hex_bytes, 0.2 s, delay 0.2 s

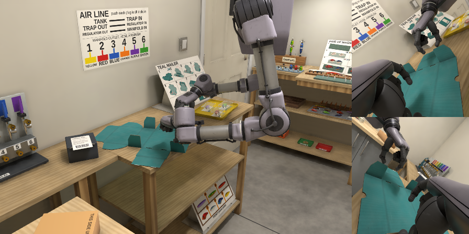R 30 560 1353, -28 94 -19, -70 -33 -63, 36, tips 16 13 115, 24 84 119, 5 43 74, -11 40 66, -27 38 59. L -19 559 1155, -15 94 30, 33 34 -88, 36, tips 16 -13 116, 24 -84 119, 5 -44 75, -11 -40 66, -27 -38 59. Base. Camera 638, 0 38 93, 100 0 0

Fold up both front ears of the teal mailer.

86787C8597EE7BF97599E7F17D881880080080080080080080080080080080080085D7848617FF7BD6899C87EC82780F800800800800800800800800800800800800800800800
